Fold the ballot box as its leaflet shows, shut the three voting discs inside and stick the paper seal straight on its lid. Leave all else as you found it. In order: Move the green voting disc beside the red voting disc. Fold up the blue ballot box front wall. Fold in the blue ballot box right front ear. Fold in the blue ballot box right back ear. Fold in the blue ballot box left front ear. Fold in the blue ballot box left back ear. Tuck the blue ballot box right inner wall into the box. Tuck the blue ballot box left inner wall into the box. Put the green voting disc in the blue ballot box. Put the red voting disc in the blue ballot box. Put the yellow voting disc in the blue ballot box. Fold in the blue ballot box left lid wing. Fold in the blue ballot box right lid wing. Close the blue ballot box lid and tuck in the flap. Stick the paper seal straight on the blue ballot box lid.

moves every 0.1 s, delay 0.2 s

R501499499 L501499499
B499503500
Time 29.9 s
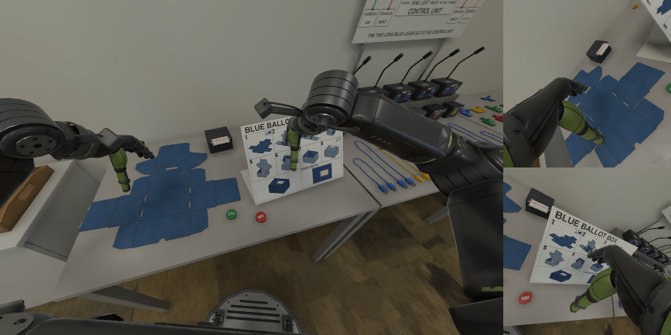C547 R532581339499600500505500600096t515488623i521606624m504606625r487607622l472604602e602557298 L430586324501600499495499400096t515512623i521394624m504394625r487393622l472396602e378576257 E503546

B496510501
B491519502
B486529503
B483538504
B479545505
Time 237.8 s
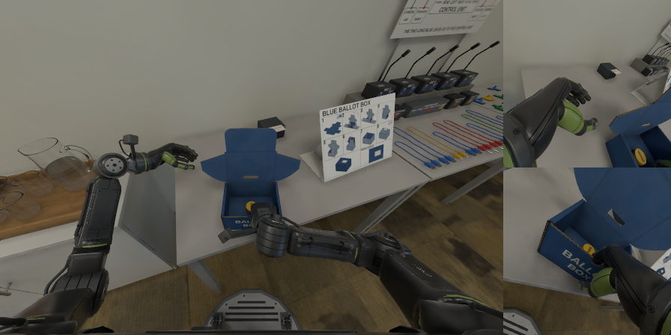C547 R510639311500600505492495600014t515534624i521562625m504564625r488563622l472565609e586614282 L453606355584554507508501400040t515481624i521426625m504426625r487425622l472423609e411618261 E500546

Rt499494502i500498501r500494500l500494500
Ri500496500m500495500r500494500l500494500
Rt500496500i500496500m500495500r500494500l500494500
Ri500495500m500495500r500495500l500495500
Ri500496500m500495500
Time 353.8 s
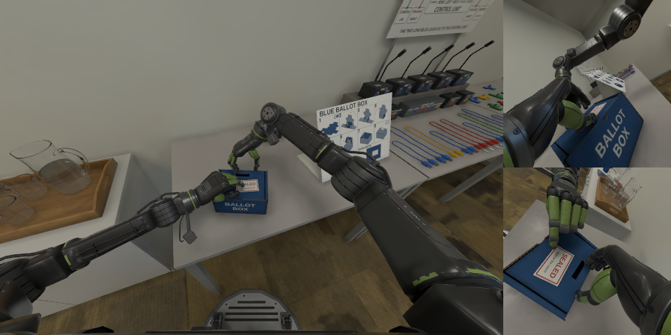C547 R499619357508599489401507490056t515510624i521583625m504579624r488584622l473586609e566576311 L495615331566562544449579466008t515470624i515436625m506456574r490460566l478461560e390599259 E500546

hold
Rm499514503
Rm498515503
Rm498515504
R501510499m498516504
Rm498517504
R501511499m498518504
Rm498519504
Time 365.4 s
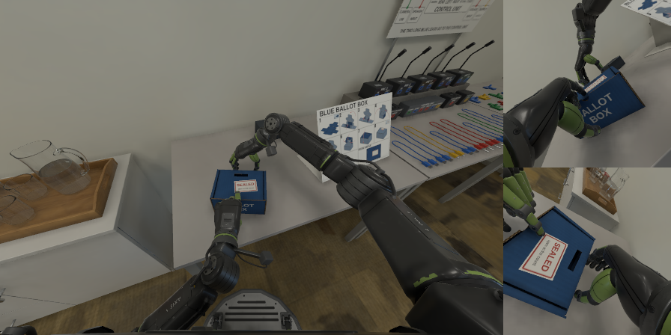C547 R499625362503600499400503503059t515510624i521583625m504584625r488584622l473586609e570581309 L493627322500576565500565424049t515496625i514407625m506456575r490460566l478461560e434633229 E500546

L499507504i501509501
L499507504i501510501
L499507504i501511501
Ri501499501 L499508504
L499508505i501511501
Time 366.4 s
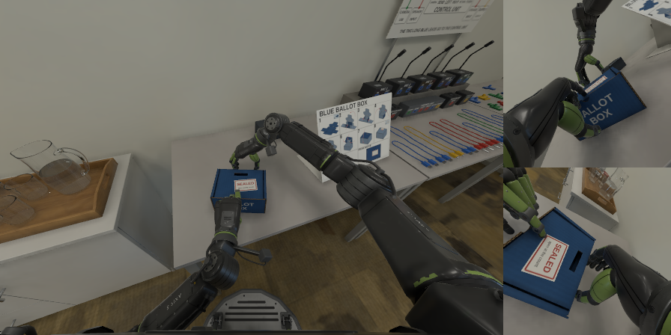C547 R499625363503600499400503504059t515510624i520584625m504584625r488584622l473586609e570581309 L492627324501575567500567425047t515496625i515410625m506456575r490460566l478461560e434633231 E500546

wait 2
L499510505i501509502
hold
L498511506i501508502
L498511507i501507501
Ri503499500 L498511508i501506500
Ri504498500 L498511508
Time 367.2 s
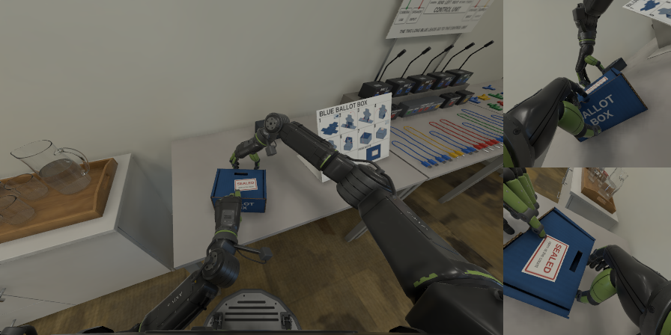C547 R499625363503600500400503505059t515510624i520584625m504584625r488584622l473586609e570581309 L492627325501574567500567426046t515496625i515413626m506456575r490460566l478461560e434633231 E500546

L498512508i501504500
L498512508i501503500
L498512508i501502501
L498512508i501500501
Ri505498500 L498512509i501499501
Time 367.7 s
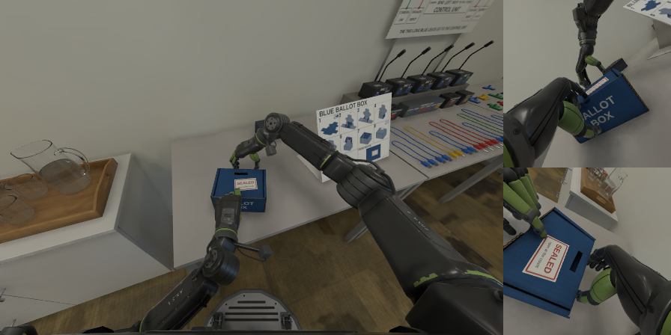C547 R499625363503600500400503505059t515510624i520584625m504584625r488584622l473586609e570581309 L492626326501574567500567426045t515496625i515416625m506456575r490460566l478461560e434633232 E500546

Ri505497500 L497512509i501498501
Li501497501
L497512508i501496501
Li500495500
Ri506496501 Li500493500
Li500492500
L498511508i500492500
L497510509i500491500
Ri506495500 L497508509i500491500
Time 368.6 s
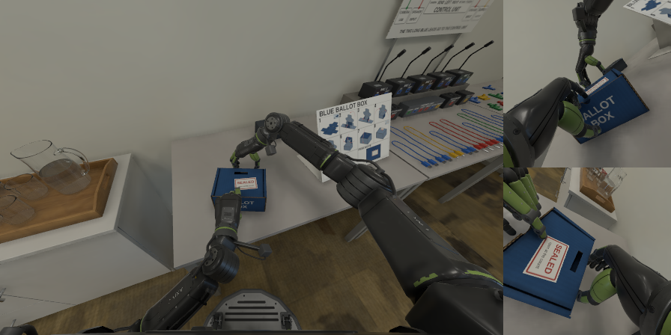C547 R499624364503600500400503506059t515510624i520584626m504584625r488584622l473586609e570581309 L492626327501574567500567426045t515496625i515415625m506456575r490460566l478461560e434633233 E500546

L498507508i500493500
Li501500500
Ri503498500 L500505503i500502500
Ri501499500 Li500504501
L500505503i500505501m499499504
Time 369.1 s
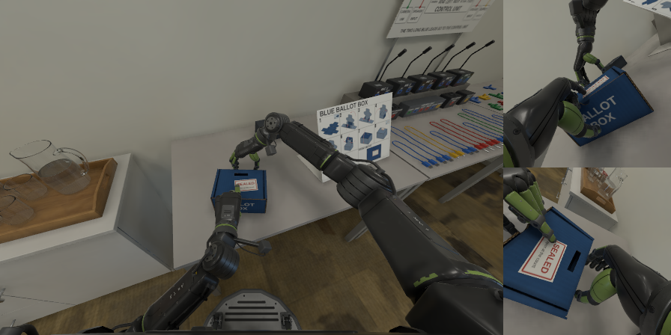C547 R499624363503600499400503505058t515510624i524582626m504584625r488584622l473586609e570581309 L492627328500576565500565424050t515496625i515404625m507457571r490460566l478461560e435634234 E500546

Ri502499500 L500505504i500506501
Ri501499500 Li500507500m499499505
L499506504i500508500
Ri501499500 L499506504i500508500m500499506
Ri501500500 Li500508501m500499507
Ri501500500 Li500509501
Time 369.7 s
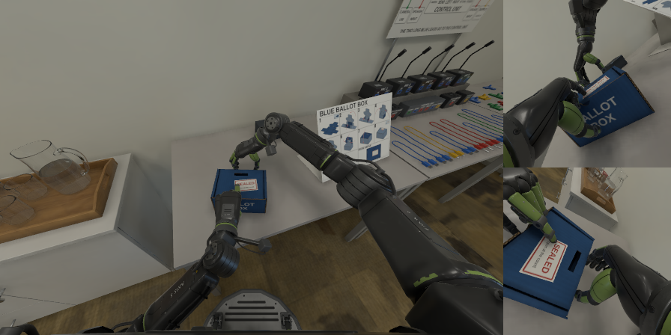C547 R499624363503600499400503505058t515510624i522582626m504584625r488584622l473586609e570581309 L492627329500576565500565424048t515496625i515407625m506458570r490460566l478461560e435634235 E500546

Ri501500500 Lm500498508
Ri501500500 Li500510501m500498508
Ri501500500 Lm500498508
R501499500499499499500 L500505502i501511501m500498509
R501494503499500497500i501500500 L500501500m500497509
R501485505 L499498497i501511500m500496508
R500475503 L498495494m500497506
R505474495500499499500i499500500 L496492491499501500500i500508500m500498503
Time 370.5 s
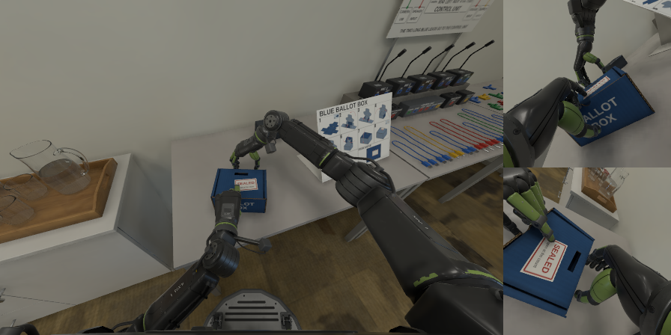C547 R499622363505600498400505504059t515510624i522583625m504584625r488584622l473586609e569579309 L492626328500576565500565424047t515496625i515412626m506456578r490460566l478461560e435634234 E500546

R514481481500499497500 L491489488499502500500i500505500m500501496
R522488473500499496500 L482489489497504500500i499499500m500502494
R525492470500499495500 L471491492496508500500i499493500m500502494
R523495471500499496500 L466494495495509500500i500492500e445479503
R520498473499499496500 L467497496495509500500e445474503
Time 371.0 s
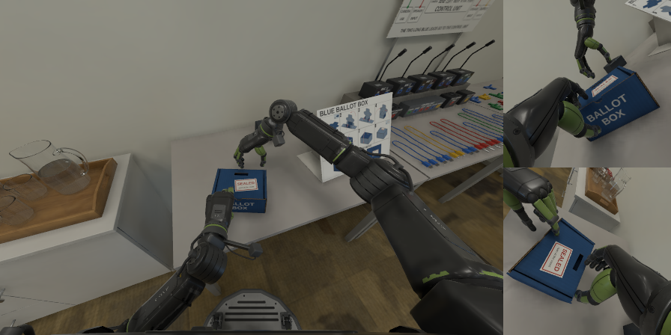C547 R508613355511599499401511503059t515510624i521583625m504584625r488584622l473586609e580577308 L484622323504579561495561421044t515496625i515416625m506456576r490460566l478461560e424631232 E500546

R518503476 L475501497497507500500e458477499
R515509480499499499500 L486507498i500499500
R511512487e514505492 L495510499
R505512494 L499509499
R501508498 L500506499
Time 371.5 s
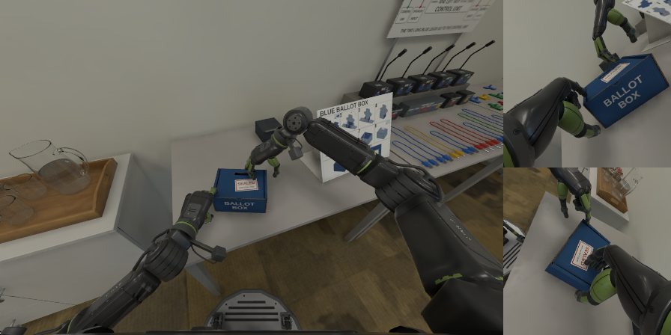C547 R516615344514599499401514502059t515510624i521583625m504584625r488584622l473586609e591579304 L474623322510582557487558419047t515496625i515411625m506457574r490460566l478461560e407622231 E500546

R500504499
hold
hold
L500501499
L500504499i500501500
L500505499i500502500
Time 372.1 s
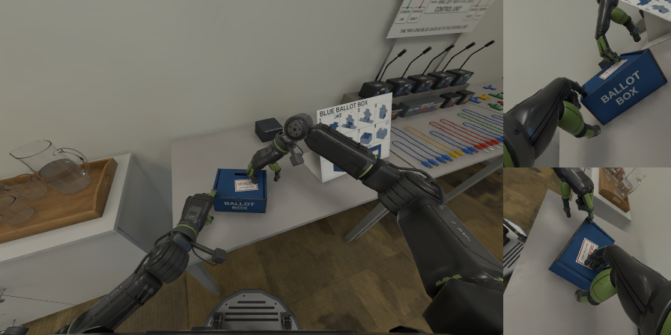C547 R517618343514599499401514501059t515510624i521583625m504584625r488584622l473586609e592580302 L473626322510582557487558419048t515496625i515410625m506457574r490460566l478461560e407622229 E500546

Rm500499500 L500506500
Li500505501
hold
L500504500498500501500i500507501
hold
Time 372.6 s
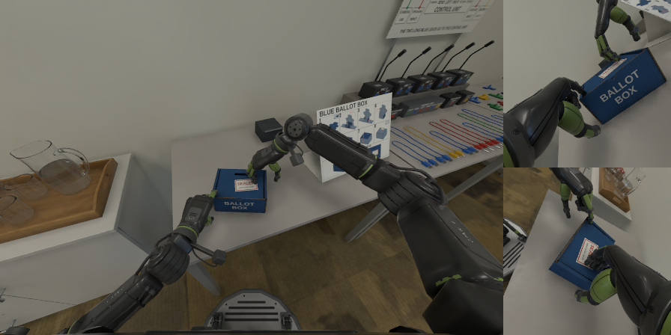C547 R517618344514599499401514502058t515510624i521583625m504583625r488584622l473586609e592581303 L473627322510581558487559420049t515496625i515407625m506457574r490460566l478461560e407622228 E500546

Li500508501
Rm500501500 L500506501i501509501
L500507501
L499508500i501510501
L499508500
Li502512501
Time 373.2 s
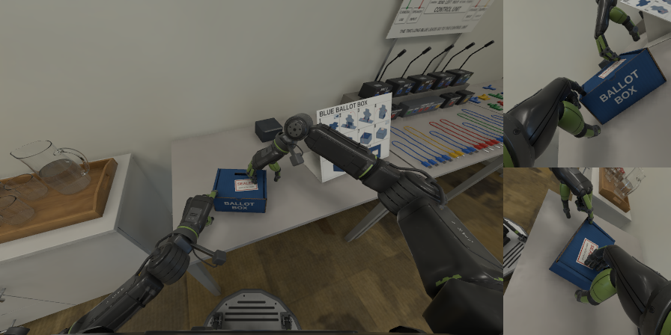C547 R517618344514599499401514501059t515510624i521583625m504584625r488584622l473586609e592581303 L473627322510580559487559421049t515496625i514407625m506457574r490460566l478461560e407622228 E500546

L500508501
Li502513501
Li502514501
Li502514501
R500501501 Li502515501
R500503501500501501500 L500509500i502516501
R500505501 L500510500
R500505501 Li502517501
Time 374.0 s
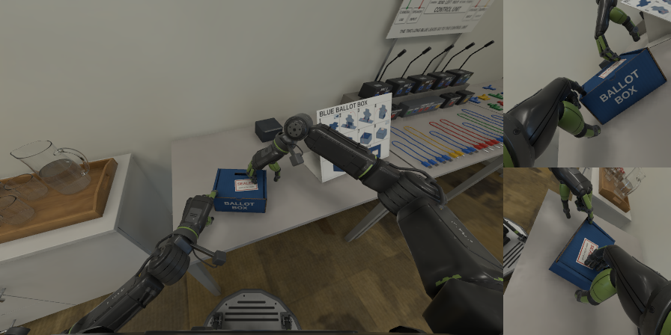C547 R517618344514599499401514502058t515510624i521583625m504583625r488584622l473586609e592581303 L473627322510580559487560421049t515496625i515408625m506457574r490460566l478461560e407622228 E500546

R501505501501500500500
R501506502501501501500 Li502518501
R498505502i500502500m499502501 Li502519501
R492505501i499502500 L500510501i502520501
R487504500i499503500m499503501
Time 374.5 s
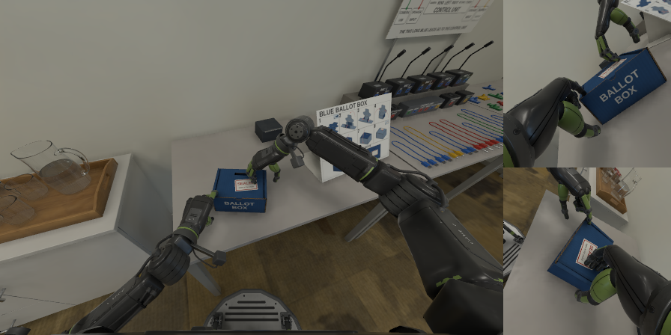C547 R516619344511599500401511503056t515510624i522581625m504581625r488584622l473586609e593582302 L473627322510580559487560421049t515496625i515407625m506457574r490460566l478461560e407622228 E500546

R485504499i499504500m500505501 Li502521501
R485504499i500505500 Li502521501
R485504499m500506501 Li502521501
R485504499i500505500 Li502522501
R485504500m500506502
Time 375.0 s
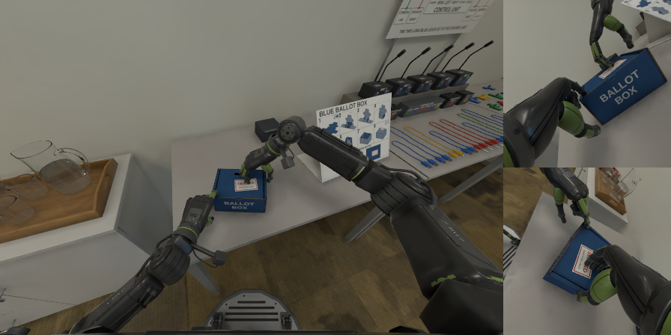C547 R509619343511599500401511503057t515510624i521582625m504581625r488584622l473586609e588582304 L473627322510580560487560421048t515496625i514408625m506457574r490460566l478461560e407622228 E500546

R485504500i500504501m500506502 Li503522500
R485504499m500507502 Li503523500
R486504497 Li503523499
R488504496i501502500m501507501
R491504493
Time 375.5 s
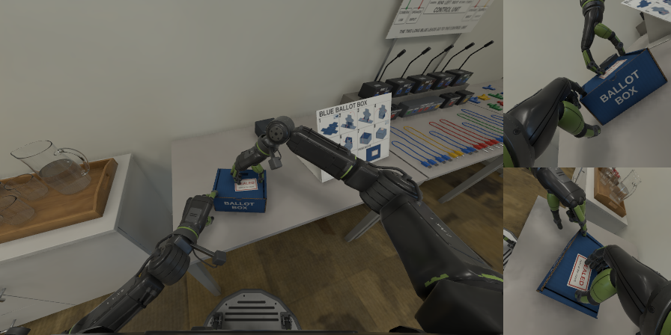C547 R502619343511599500401511503058t515510624i520584626m504582625r488584622l473586609e583582306 L473627322510580560487561421048t515496625i515409626m506457574r490460566l478461560e407622228 E500546

R495504488m501507501 Li502523499
R501504488i500499500 L500511499
R507504492i500498500
R511504495m501503501 L500510499
R514505498i500498500m501500501
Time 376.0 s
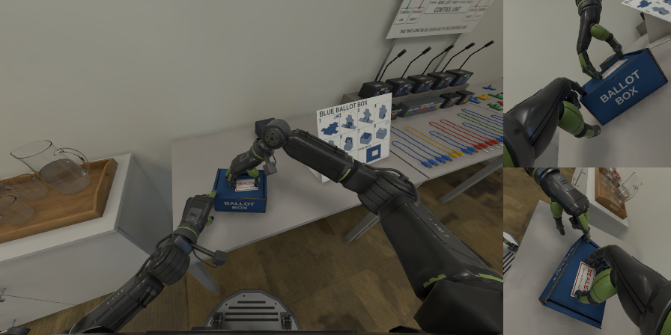C547 R500619338511599501401511504062t515510624i521585626m504588626r488584622l473586609e584583305 L473627322510580560487561421048t515496625i515410625m506457574r490460566l478461560e407622227 E500546

R516505500m501496501 Li502523499
R518505501m500493501
R518505502m500491500
R518505502m500490500 Li502524499
R518505502m500490500
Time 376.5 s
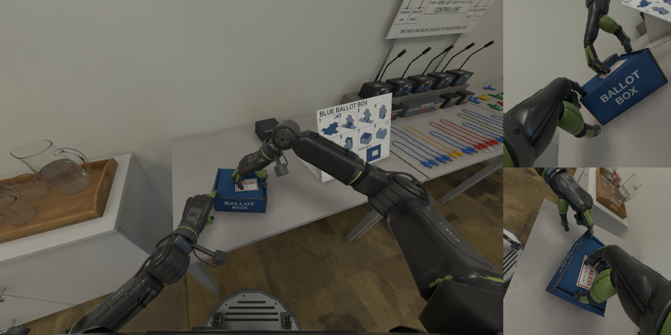C547 R506619338510600501401510503062t515510624i521583626m505591626r488584622l473586609e588584304 L473627322510580560487560421047t515496625i515410625m506457574r490460566l478461560e408622228 E500546

R517505502m499492500
R517504502
R517504502
R514504502
Rm500501500
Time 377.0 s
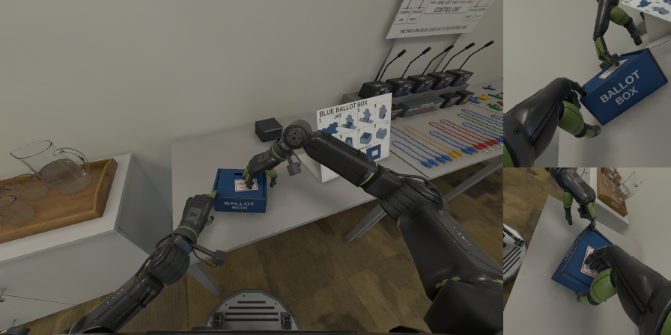C547 R514619339510599500401510503058t515510624i521585626m504580625r488584622l473586609e594584301 L473626322510580560487560421047t515496625i515410625m506457574r490460566l478461560e407622228 E500546

Ri499496499
Ri499495499m500502500
Rm500503500
R502503500i500497501m500503501 L500509499i502525499
R502500500i500498501m500504501 L500507499
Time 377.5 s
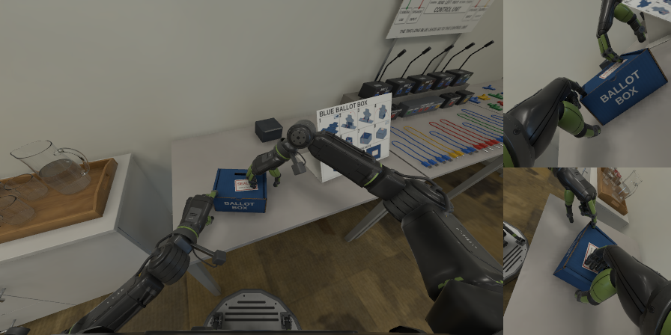C547 R516619339511599500401511503056t515510624i521583625m504580624r488584622l473586609e596584300 L473626322510580560487560421047t515496625i515410625m506457574r490460566l478461560e407622228 E500546

R501498500 L500504499
R500497500m500504501 L500503498i502524498
R500491500i500502500 L499501498i502522498
R500484500500500500500 L497498499i502520498
R504478499500502501500 L494495502i502517499
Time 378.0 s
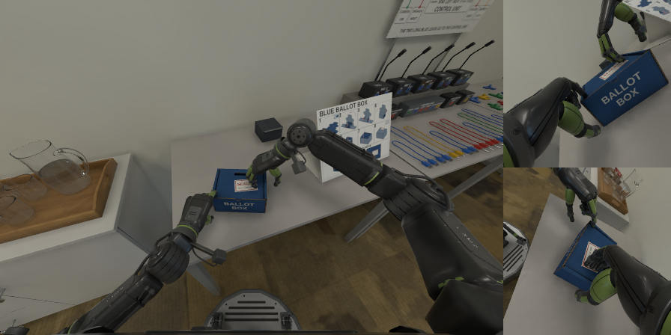C547 R517617339512599500401512503058t515510624i521581626m504584626r488584622l473586609e595582300 L473625322510581558487559421044t515496625i515417625m506457574r490460566l478461560e407622229 E500546

R512474497500505502500m500499500 L490491506i501512499
R524472494500509503500m500498499 L483487511497500501500i500506500
R535470491501513504500 L474483517496501501500i499497500
R542469490501515505500 L467481521494502501500i498489501
R543468489501516506500 L463481524493503501500i498484501e460456524
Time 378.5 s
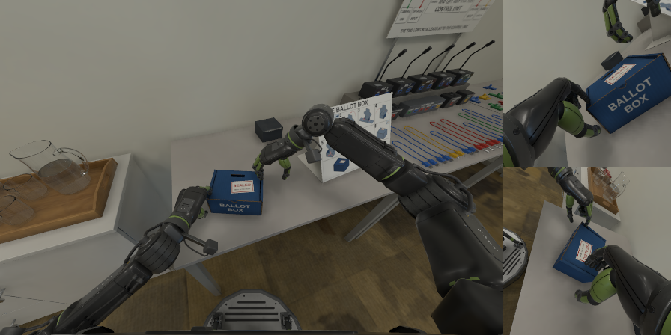C547 R526604337507600499402507516058t515510624i521583626m504583625r488584622l473586609e605578296 L466620327509583555486555418037t515495625i517430625m506457574r490460566l478461560e400616235 E500546

R533475491500513504500 L461480525493503502500i499485500
R515488495 L460480525493503502500
R503497499500501500500 L468484520494502501500
L484492510
hold
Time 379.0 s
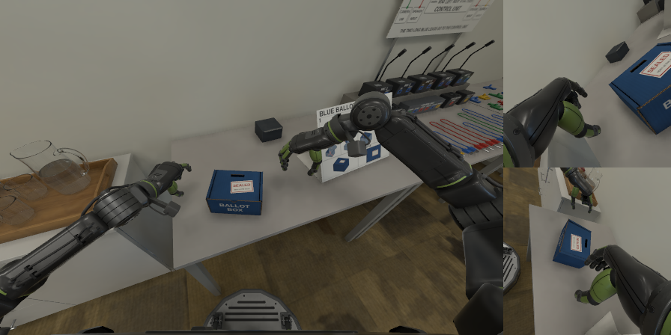C547 R539594334501600499406501533058t515510624i521583626m504583625r488584622l473586609e617574287 L447611338509589544480545413047t515496625i515412625m506457574r490460566l478461560e384597244 E500546

hold
hold
hold
hold
hold
hold
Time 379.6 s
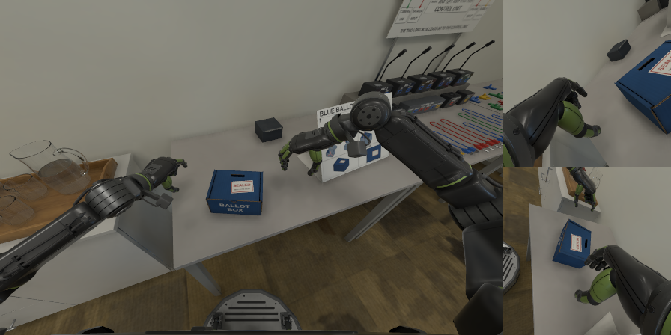C547 R539594334501600500406501533058t515510624i521583626m504583625r488584622l473586609e617574287 L446611339510590542480543412047t515496625i515411625m506457574r490460566l478461560e382592245 E500546

hold
hold
hold
hold
hold
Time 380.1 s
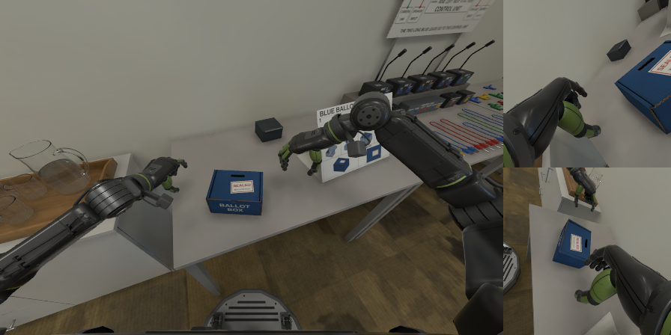C547 R539594334501600500406501533058t515510624i521583626m504583625r488584622l473586609e617574287 L446611339510590542480544412047t515496625i515411625m506457574r490460566l478461560e382592245 E500546

hold
hold
hold
hold
hold
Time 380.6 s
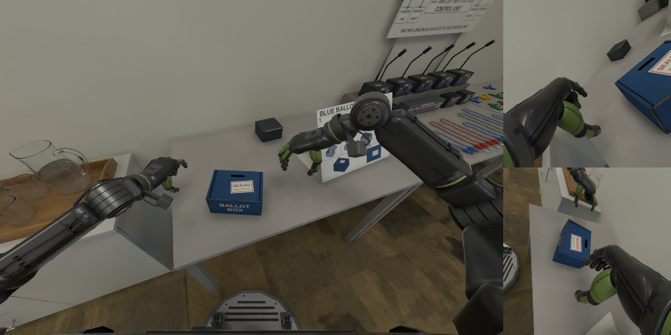C547 R539594334501600500406501533058t515510624i521583626m504583625r488584622l473586609e617574287 L446611339510590542480544412047t515496625i515411625m506457574r490460566l478461560e382592245 E500546

done
